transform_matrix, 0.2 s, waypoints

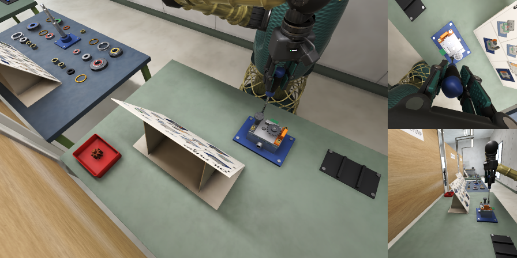R 671 -7 275, 1 0 -100, 45 -89 0, 30. Base. Camera 1121 -19 674, -44 -29 -85, -43 90 -8
matrix: 0.893 0.450 0.009 0.671 0.450 -0.893 0.005 -0.007 0.010 -0.001 -1.000 0.275; gripper: 0.030
base: 0.000 0.000 0.000

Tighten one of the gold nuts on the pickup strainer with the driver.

matrix: 0.963 0.271 0.009 0.670 0.271 -0.963 0.003 -0.007 0.010 -0.001 -1.000 0.275; gripper: 0.000
